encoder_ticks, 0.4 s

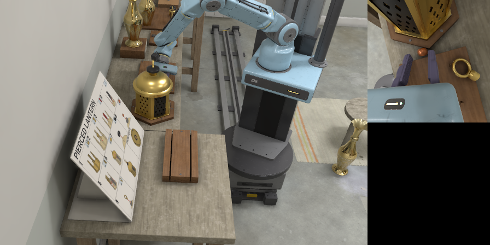R joints 39 58 -32 104 -58 -83 -132, 448 -411 51, 74 17 -65, 30 -95 9, 35. Torso joints 495. Base. Camera 1686 245 986, -71 -30 -63, -43 90 6
2491,2710,1686,3234,1391,1103,552,35,495,0,0,2048

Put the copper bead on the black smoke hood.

2490,2715,1688,3232,1394,1106,550,35,495,0,0,2048
